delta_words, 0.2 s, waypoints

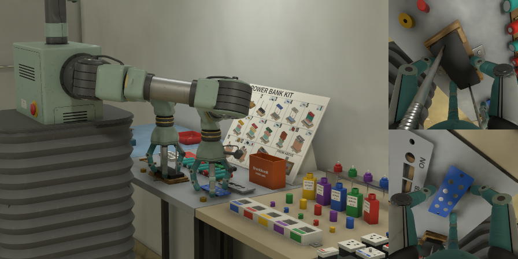R 48 561 1859, 0 100 0, -86 0 -52, 76, tips 0 -46 146, 40 23 146, -40 23 146. L -98 548 2025, -1 100 1, 85 0 52, 66, tips 0 45 147, 34 -19 146, -34 -19 146. Base. Camera 577, 0 20 98, 100 1 0

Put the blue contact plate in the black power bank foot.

R right 0 close 10t500509500i496498500m504498500 L down 1 tipaway 0 close 14t500498500i500502500m501501500 B500500500
